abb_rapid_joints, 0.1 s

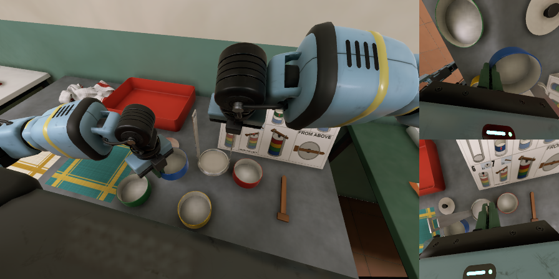R joints 121 10 -91 106 -108 91 95, 473 26 258, 47 -1 -89, 0 -100 1, 3. L joints 85 56 -76 131 -106 94 -44, 361 230 111, 1 1 -100, 89 -45 0, 3. Torso joints 453. Base. Head 14 50. Camera 161 19 564, 62 16 -77, 24 -97 0
T_ROB_R: MoveAbsJ [121.0,10.2,-91.0,105.9,-107.9,91.1,95.4], vmax, fine, tool0;
T_ROB_R: g_MoveTo 2.9;
T_ROB_L: MoveAbsJ [85.4,56.3,-75.6,131.2,-105.8,94.0,-44.0], vmax, fine, tool0;
T_ROB_L: g_MoveTo 2.9;
Set_torso [452.9];
Set_base [0.0,0.0,0.0];
Set_head [14.0,50.0];

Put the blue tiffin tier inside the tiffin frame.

T_ROB_R: MoveAbsJ [119.1,8.7,-92.3,105.0,-109.9,90.0,96.5], vmax, fine, tool0;
T_ROB_R: g_MoveTo 0.2;
T_ROB_L: MoveAbsJ [84.0,58.0,-75.2,135.6,-106.3,94.5,-35.0], vmax, fine, tool0;
T_ROB_L: g_MoveTo 0.4;
Set_head [13.9,50.0];
